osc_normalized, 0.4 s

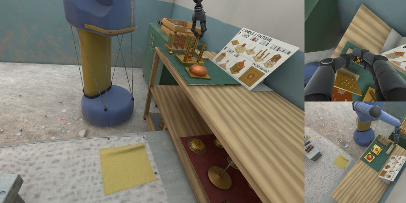R 664 288 939, 29 20 -94, 90 -37 20, 0, tips 0 -12 175, 15 1 173, -15 17 178. Camera 893 -1065 1191, -28 76 -59, 88 45 16

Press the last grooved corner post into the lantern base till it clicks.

[0.000, -0.002, 0.111, 0.000, 0.000, 0.000, 1.00, 0.000, 0.000, 0.000, 0.000, 0.000, 0.000, 0.000, 0.000, 0.000]
